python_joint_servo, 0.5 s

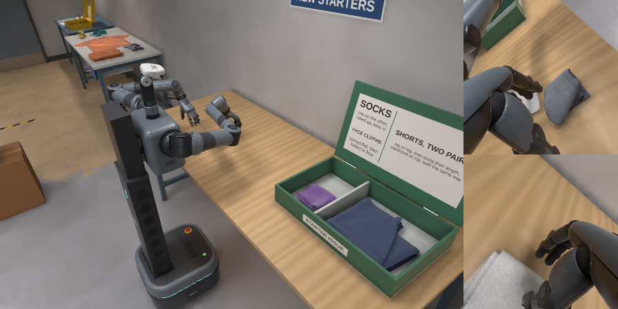R joints 76 9 -71 80 47 -88 84, 560 177 69, -16 1 -99, 99 -1 -17, 52, tips 17 12 123, 27 81 125, 6 81 124, -16 81 121. L joints 116 134 -118 137 127 -69 -63, 346 328 128, 0 0 -100, -20 98 0, 96, tips 17 13 122, 29 -105 124, 6 -107 125, -18 -107 121. Torso joints 571. Base. Camera -310 -1376 1076, 40 72 -56, 85 -52 -6
right.servo_j([1.331, 0.154, -1.235, 1.392, 0.816, -1.530, 1.472])
right.gripper.move(0.052)
right.move_thumb(0.017, 0.012, 0.123)
right.move_index(0.027, 0.081, 0.125)
right.move_middle(0.006, 0.081, 0.124)
right.move_ring(-0.016, 0.081, 0.121)
left.servo_j([2.017, 2.346, -2.066, 2.390, 2.212, -1.199, -1.100])
left.gripper.move(0.096)
left.move_thumb(0.017, 0.013, 0.122)
left.move_index(0.029, -0.105, 0.124)
left.move_middle(0.006, -0.107, 0.125)
left.move_ring(-0.018, -0.107, 0.121)
torso.move(0.571)
base.move(0.000, 0.000, 0.000)

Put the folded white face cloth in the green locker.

right.servo_j([1.304, 0.145, -1.270, 1.365, 0.794, -1.485, 1.478])
right.move_thumb(0.017, 0.013, 0.123)
left.servo_j([2.018, 2.346, -2.065, 2.390, 2.213, -1.200, -1.099])
left.move_index(0.029, -0.106, 0.124)
